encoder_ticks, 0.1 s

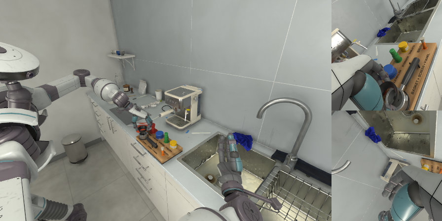R joints 115 91 -111 89 25 54 -117, 682 -591 324, 52 48 70, 47 53 -71, 36, tips 21 30 153, 34 86 155, 9 86 155. L joints 118 42 -105 122 55 -55 58, 632 6 114, 1 2 -100, -82 57 0, 56, tips 22 -19 153, 34 -95 155, 9 -95 154. Torso joints 486. Base. Camera 218 -811 696, 55 71 -45, 77 -63 -5
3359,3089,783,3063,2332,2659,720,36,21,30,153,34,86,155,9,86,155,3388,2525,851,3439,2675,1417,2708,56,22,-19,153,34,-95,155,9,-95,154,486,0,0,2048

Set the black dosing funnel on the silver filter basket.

3358,3089,783,3063,2332,2659,719,36,21,30,153,34,86,155,9,86,155,3380,2522,852,3438,2668,1419,2713,41,23,-37,151,33,-86,153,9,-86,152,486,0,0,2048
